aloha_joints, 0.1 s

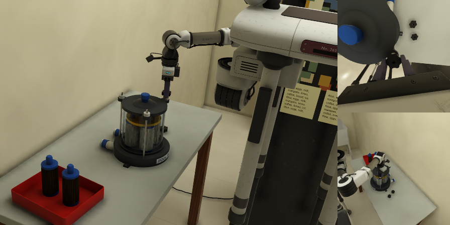R joints 96 108 -80 133 -70 85 17, 543 -152 259, 0 0 -100, 34 -94 0, 37. Torso joints 667. Base. Camera -6 1224 880, 32 -84 -43, -91 -40 9
[1.680, 1.881, -1.402, 2.319, -1.228, 1.483, 0.302, 0.34, 0.667, 0.000, 0.000, 0.000]

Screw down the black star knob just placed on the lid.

[1.678, 1.890, -1.404, 2.322, -1.234, 1.477, 0.838, 0.25, 0.667, 0.000, 0.000, 0.000]
